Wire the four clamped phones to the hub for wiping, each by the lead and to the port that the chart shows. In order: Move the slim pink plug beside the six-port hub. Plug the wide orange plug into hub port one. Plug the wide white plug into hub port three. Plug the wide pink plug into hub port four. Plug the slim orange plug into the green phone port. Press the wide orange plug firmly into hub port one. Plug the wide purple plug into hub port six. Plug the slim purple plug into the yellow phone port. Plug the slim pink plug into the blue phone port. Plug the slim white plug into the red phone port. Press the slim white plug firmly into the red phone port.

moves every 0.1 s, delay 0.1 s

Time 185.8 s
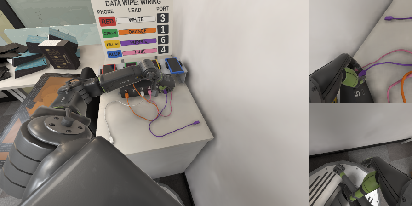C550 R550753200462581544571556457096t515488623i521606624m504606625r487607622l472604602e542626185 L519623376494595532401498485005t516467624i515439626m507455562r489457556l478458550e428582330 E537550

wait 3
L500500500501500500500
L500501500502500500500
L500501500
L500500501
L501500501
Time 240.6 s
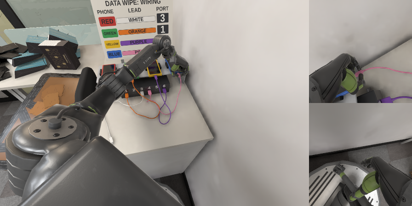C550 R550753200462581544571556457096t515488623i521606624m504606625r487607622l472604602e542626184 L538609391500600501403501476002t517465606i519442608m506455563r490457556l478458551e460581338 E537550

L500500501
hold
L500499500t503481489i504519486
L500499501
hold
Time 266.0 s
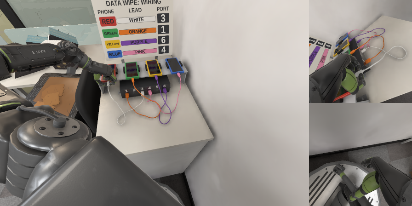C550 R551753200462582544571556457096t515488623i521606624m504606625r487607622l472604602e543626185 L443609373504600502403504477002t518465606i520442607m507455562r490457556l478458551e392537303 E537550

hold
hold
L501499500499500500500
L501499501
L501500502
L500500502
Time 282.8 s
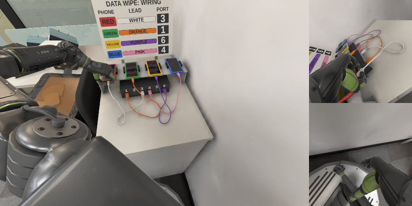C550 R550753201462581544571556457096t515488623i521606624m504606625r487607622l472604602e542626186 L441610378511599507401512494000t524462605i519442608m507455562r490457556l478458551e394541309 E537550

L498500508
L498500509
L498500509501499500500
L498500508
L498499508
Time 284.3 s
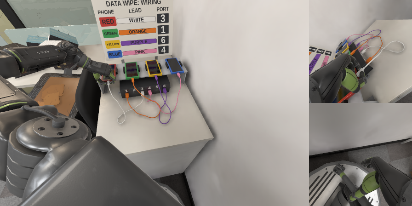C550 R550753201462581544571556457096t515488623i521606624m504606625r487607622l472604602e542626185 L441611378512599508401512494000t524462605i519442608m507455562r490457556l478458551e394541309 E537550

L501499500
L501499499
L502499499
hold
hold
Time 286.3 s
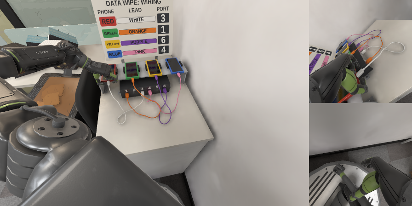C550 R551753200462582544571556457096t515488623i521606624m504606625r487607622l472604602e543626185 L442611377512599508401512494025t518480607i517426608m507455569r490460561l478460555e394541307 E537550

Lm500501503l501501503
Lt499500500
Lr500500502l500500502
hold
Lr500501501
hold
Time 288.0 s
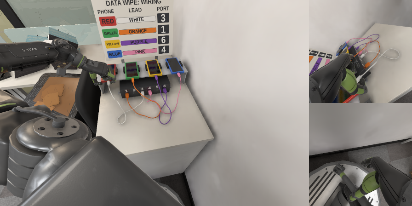C550 R551753200462582544571556457096t515488623i521606624m504606625r487607622l472604602e543626184 L443601364509599509401510492023t516480607i517426608m507457574r490460566l478461560e390530295 E537550

L506480445501496505500e495467451
L507484444502496506500e499469448
L507486443502496506500e504471446
L507489443501496505500e509472446
L506491446500497505500e513475448
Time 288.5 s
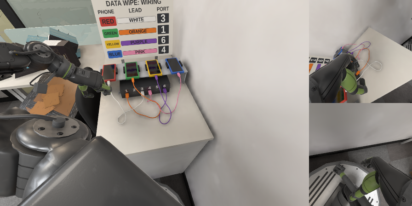C550 R551753200462581544571556457096t515488623i521606624m504606625r487607622l472604602e543626185 L445593337499599513401501485023t516480607i517426608m507457574r490460566l478461560e389516272 E537550

L505495460500498504500e512484461
L504498474500498502500e502504470
L503499483500499501500e488534472
L501499490e487536480
L500499497499500501500e494517493
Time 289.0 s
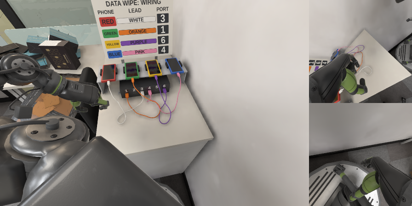C550 R550753200462581544571556457096t515488623i521606624m504606625r487607622l472604602e543626185 L446591319494599515402497481023t516480607i517426608m507457574r490460566l478461560e390519249 E537550

hold
hold
hold
hold
L500499509t501494500i501505500
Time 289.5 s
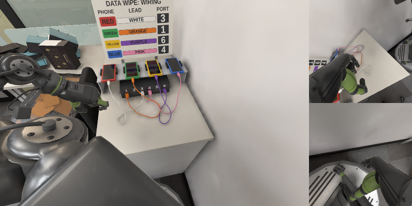C550 R550753200462581544571556457096t515488623i521606624m504606625r487607622l472604602e542626185 L446591319493599514402496482023t516480607i517426608m507457574r490460566l478461560e390519249 E537550

L500499519
L500500530499500499500t500496500i500502500
L499502537498500499500t500496498i500504498m500500499r500500499l500500499
L497504540497500499500t500499500i500501500m500500501r500500501l501500500e494510541
L497505541497500499500t500498498i501506498m500500499r500500499l501500499e495513540
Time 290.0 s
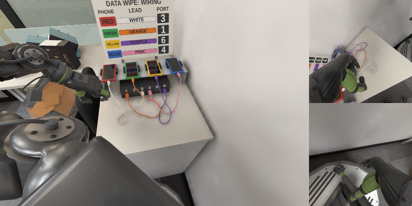C550 R550753200462581544571556457096t515488623i521606624m504606625r487607622l472604602e542626185 L445592335495599510402497482014t517473606i517432606m507457573r490460566l478461559e387521267 E537550

L498507540497500499500t500501500i500500501m500500501r500500501l501500500e498514540
L499509539497500499500t500501500
L499510538497500498500
L499512538496499498500t500501501
L499515538496499499500
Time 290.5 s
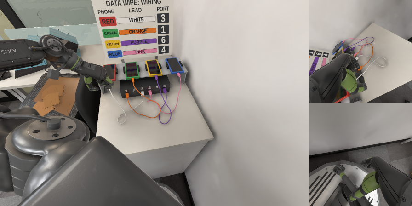C550 R551753200462581544571556457096t515488623i521606624m504606625r487607622l472604602e542626185 L443598356498600503402499481014t517474606i517433607m507457574r490460566l479461559e388529289 E537550

L501515536497500499500
L502513528
L502511520500500500500
L500511517
L499511516
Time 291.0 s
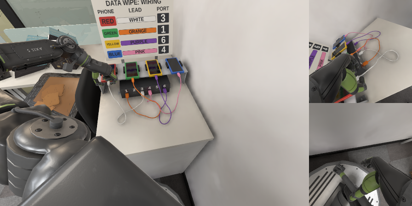C550 R551753200462582544571556457096t515488623i521606624m504606625r487607622l472604602e542626184 L443605369499600500402499482015t517474606i517433607m507457574r490460566l479461559e391536300 E537550

L498510515
L499509513
L500506509
L500503505
hold
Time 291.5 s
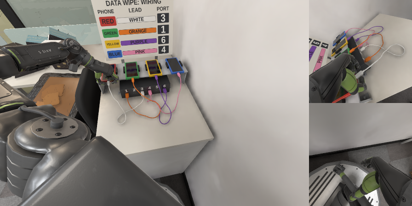C550 R551753200462582544571556457096t515488623i521606624m504606625r487607622l472604602e542626184 L442610376499600500402499482015t517474606i517433607m507457574r490460566l479461559e394541307 E537550

hold
hold
Lt500495500i500505500
hold
hold
Li501505500
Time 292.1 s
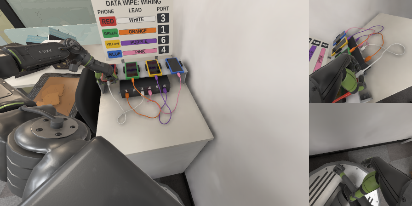C550 R551753200462582544571556457096t515488623i521606624m504606625r487607622l472604602e542626184 L442610376499600500402499482008t517470606i518437608m507457574r490460566l479461559e394541307 E537550

Lt500498500
Lt500502500i500505500
Lt500504500i500505500
Li500505500
Li500505500
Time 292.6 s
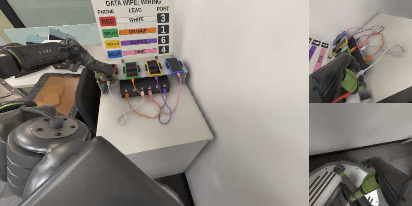C550 R551753200462581544571556457096t515488623i521606624m504606625r487607622l472604602e542626184 L442610376499600500402499482007t517472606i518443608m507457574r490460566l479461559e394541307 E537550

Lt501500500i500501500
Lt501494498i501504497m500500499r500500498l500500499
Lt501487495i502509493m500500497r500500497l500500498
Lt502481491i504515489l500500497
Lt502483491i504517488m500500497r500500497
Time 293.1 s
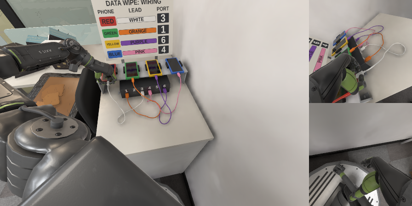C550 R551753200462582544571556457096t515488623i521606624m504606625r487607622l472604602e542626184 L442610376499600500402499482003t518468606i519444608m507457572r490460564l479461558e394541307 E537550

Lt502481489i505520486m500500497r500500497l501499497
Lt501482489m500500497r500500497
Li505521485m500500497r500500497l501499498
Lm500500497r500500497l500500498
hold
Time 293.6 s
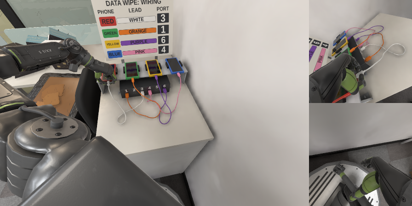C550 R551753200462581544571556457096t515488623i521606624m504606625r487607622l472604602e542626185 L442610376499600500402499482002t519467607i518444609m507456568r490460560l479460554e394541307 E537550

Lm500500497r500499497l500500498
hold
hold
Li505521484m500499498r499499499l500499499
hold
hold
Lm500499499r500498499l500499499
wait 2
L501500500
L501499501
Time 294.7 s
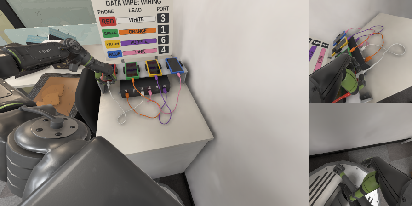C550 R551753200462581544571556457096t515488623i521606624m504606625r487607622l472604602e542626184 L442610376499600500402499482003t519467607i518444609m507455563r490457556l478458551e394541307 E537550

L500499501
L500499502
L500499503
hold
L499499504
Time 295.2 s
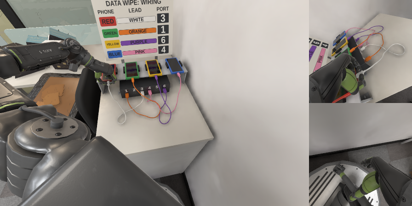C550 R550753200462581544571556457096t515488623i521606624m504606625r487607622l472604602e542626185 L442610377499600500402499482003t519467607i519444609m507455563r490457556l478458551e394541308 E537550

L499499505
hold
hold
hold
hold
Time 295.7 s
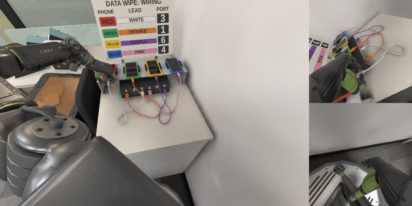C550 R550753200462581544571556457096t515488623i521606624m504606625r487607622l472604602e542626185 L442610377499600500402499482002t520467607i519444609m507455563r490457556l478458551e394542309 E537550

L500499504
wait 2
L499498505t499483489
hold
L498498506
L498497506
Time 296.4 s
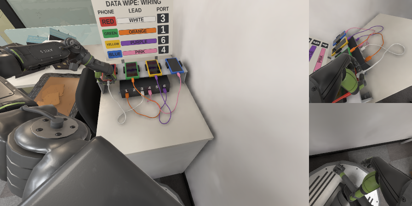C550 R550753201462581544571556457096t515488623i521606624m504606625r487607622l472604602e542626185 L442610377499600499402499482002t520467607i519444609m507455563r490457556l478458551e394542309 E537550

hold
hold
L498498506
hold
hold
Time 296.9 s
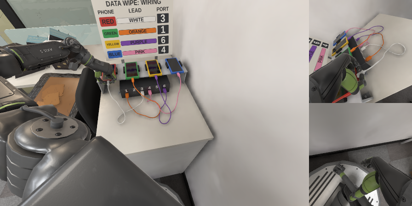C550 R550753201462581544571556457096t515488623i521606624m504606625r487607622l472604602e542626185 L441610378499600499402499482002t520467607i519444609m507455563r490457556l478458551e394542309 E537550

L499498504t498483489i505521483
L499499502
L500499501
L500498500
hold
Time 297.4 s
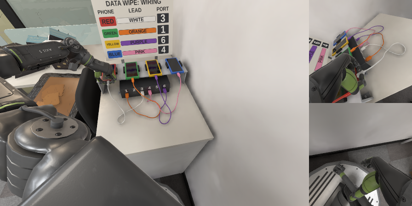C550 R550753200462582544571556457096t515488623i521606624m504606625r487607622l472604602e542626185 L441609377499600500402499482003t519467607i518444609m507455563r490457556l478458551e394541308 E537550

L501499500
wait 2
Lt499491495i503512492
Lt501500500i500501500
L500498500t500502500i500498500
Lt500505500i499496500
L501499500t498510500i498487499m500501503r500501502l500501501
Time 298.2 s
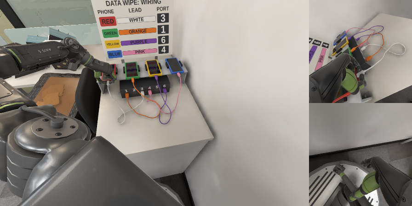C550 R550753200462581544571556457096t515488623i521606624m504606625r487607622l472604602e542626185 L441609377499600500402499482004t520468607i518442609m507455563r490457556l478458551e394541307 E537550

Lt498512500i498480497m500501506r500503503l501502505
Li499486498r500501505l500501504
Lt499504499i500495499m499500506r500501503l501502504
Lt499500499m499500505r500500502l500501504
Lm500501505r500499504l501501504
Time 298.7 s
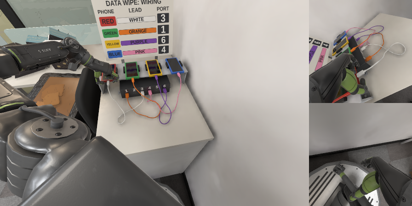C550 R551753200462581544571556457096t515488623i521606624m504606625r487607622l472604602e542626184 L441609377499600500402499481025t517480607i517425607m506456570r490459561l478461555e394541307 E537550

Lr500500504
hold
Lm500500501l500500501
Lr500501501
Lr500501501
hold
Lr500500501
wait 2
L502490491
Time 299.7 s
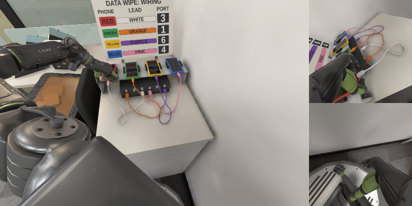C550 R551753200462582544571556457096t515488623i521606624m504606625r487607622l472604602e542626184 L441609377499600500402499482023t517479606i517427607m506457574r490460566l478461560e394541307 E537550

L504481481
L505475467501500500500e487483470
L505475454502500501500e486479461
L505478446503500502500e487475452
L506482444504500502500
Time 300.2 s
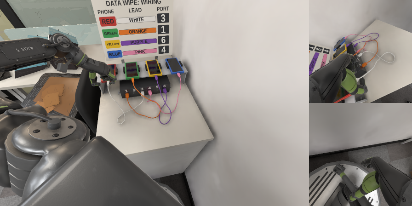C550 R551753200462581544571556457096t515488623i521606624m504606625r487607622l472604602e543626185 L443599361498600503402498481023t517479606i517427607m506457574r490460566l478461560e389534295 E537550

L506485444504500501500
L506487444504500501500
L506490443504500502500e502485441
L506492445503501502500
L505495456502501501500
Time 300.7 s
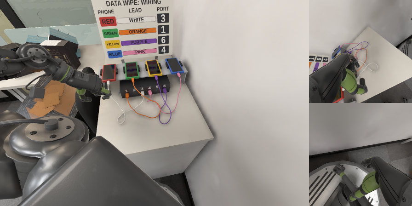C550 R551753200462581544571556457096t515488623i521606624m504606625r487607622l472604602e543626185 L445592330495599512402497481023t517479606i517427607m506457574r490460566l478461560e387521265 E537550

L504498469501500501500
L503499484
L502500496500500500500
hold
hold
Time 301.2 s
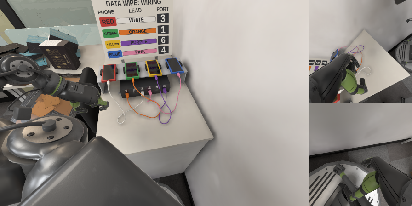C550 R551753200462581544571556457096t515488623i521606624m504606625r487607622l472604602e543626186 L446591319494599514402497481023t517479606i517427607m506457574r490460566l479461560e390519249 E537550

L501499500
hold
hold
hold
hold
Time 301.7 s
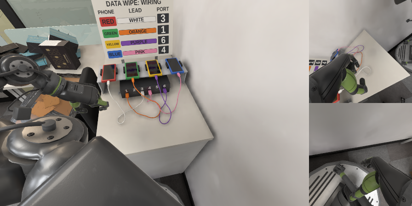C550 R551753200462581544571556457096t515488623i521606624m504606625r487607622l472604602e543626185 L446591319494599514402497481023t517479606i517427607m506457574r490460566l479461560e390519249 E537550

hold
hold
hold
hold
hold
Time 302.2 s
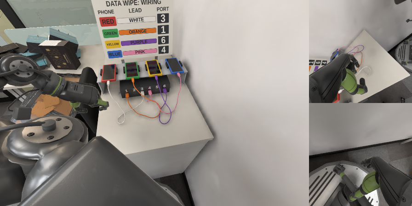C550 R551753200462581544571556457096t515488623i521606624m504606625r487607622l472604602e543626185 L446591319494599514402497481023t517479606i517427607m506457574r490460566l479461560e390519249 E537550

done
